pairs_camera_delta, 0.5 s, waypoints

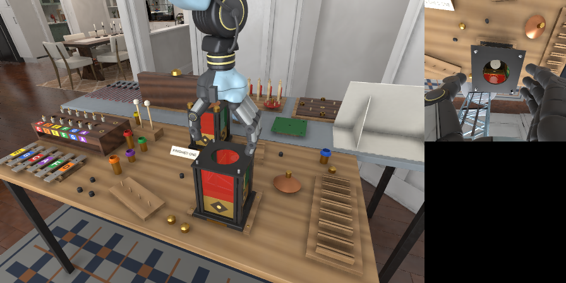R 30 -11 583, 6 84 53, 94 14 -32, 123, tips 0 -75 176, 30 71 178, 0 71 178, -30 72 178. Base. Camera 541, -4 -85 -53

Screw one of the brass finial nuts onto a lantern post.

position x=-28 y=-42 z=+31 rotation rx=-0.7 ry=-9.9 rz=-6.2 grip=-33 thumb thumb_x=+0 thumb_y=+13 thumb_z=+0 index index_x=+0 index_y=-21 index_z=+0 middle middle_x=+0 middle_y=-21 middle_z=+0 ring ring_x=+0 ring_y=-21 ring_z=+0 | base forward=+0 left=+0 turn_left=+0.0
